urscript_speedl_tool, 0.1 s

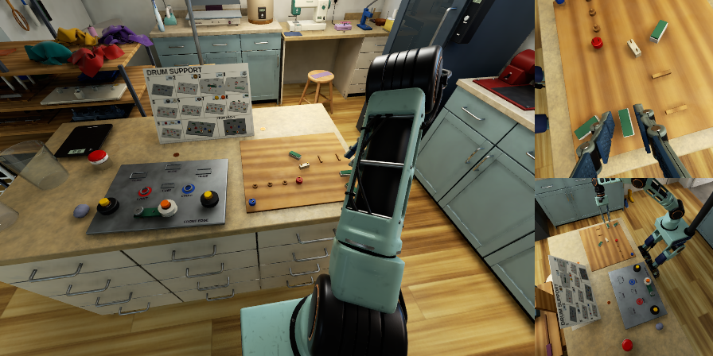R 302 517 561, -47 88 -5, -10 0 99, 33. Base. Camera 611, 0 74 67, 100 0 0

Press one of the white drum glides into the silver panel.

speedl(in_tool([-0.039, -0.011, 0.072, 0.00, 0.00, 0.00]), a=5)
rq_move(194)
set_base([0.000, 0.000, 0.00])
